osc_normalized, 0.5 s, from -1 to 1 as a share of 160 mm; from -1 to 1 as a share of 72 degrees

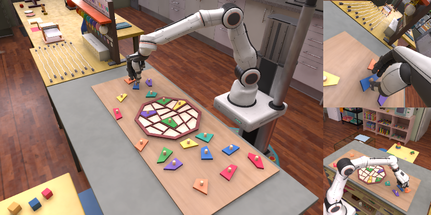R 579 -365 65, 0 0 -100, 4 -100 0, 25, tips 21 44 177, 34 90 178, 9 89 178, -14 57 94, -30 56 85. Base. Camera 1097 796 797, -41 -69 -60, -85 52 -1

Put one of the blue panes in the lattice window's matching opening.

[0.001, 0.005, -0.137, 0.000, 0.000, 0.000, 0.86, 0.001, 0.057, 0.000, 0.000, -0.045, -0.003, 0.000, -0.057, 0.000, 0.000, 0.000, 0.000, 0.000, 0.000, 0.000, 0.000, 0.000, 0.000]
